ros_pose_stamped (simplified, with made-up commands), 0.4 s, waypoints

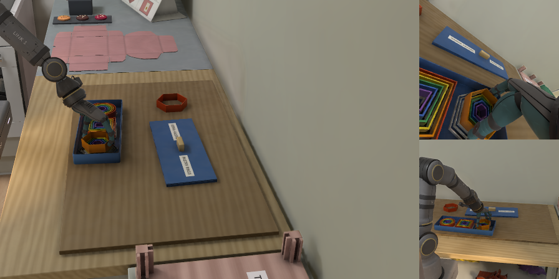R 464 -166 916, 2 0 -100, 84 -54 1, 73, tips 12 -5 105, 17 83 106, 3 80 105. Base. Camera 526 -1476 1661, 16 85 -50, 99 -17 3
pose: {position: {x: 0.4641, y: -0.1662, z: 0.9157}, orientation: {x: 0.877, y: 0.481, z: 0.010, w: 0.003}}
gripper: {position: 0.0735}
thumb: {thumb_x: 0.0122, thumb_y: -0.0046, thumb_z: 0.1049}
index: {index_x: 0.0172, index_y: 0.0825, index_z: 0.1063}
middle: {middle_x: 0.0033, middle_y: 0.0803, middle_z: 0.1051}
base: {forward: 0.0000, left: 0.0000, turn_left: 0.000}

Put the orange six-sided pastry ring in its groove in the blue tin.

pose: {position: {x: 0.4637, y: -0.1665, z: 0.9046}, orientation: {x: 0.877, y: 0.481, z: 0.010, w: 0.003}}
gripper: {position: 0.0583}
thumb: {thumb_x: 0.0120, thumb_y: 0.0060, thumb_z: 0.1067}
index: {index_x: 0.0172, index_y: 0.0796, index_z: 0.1069}
middle: {middle_x: 0.0034, middle_y: 0.0758, middle_z: 0.1051}
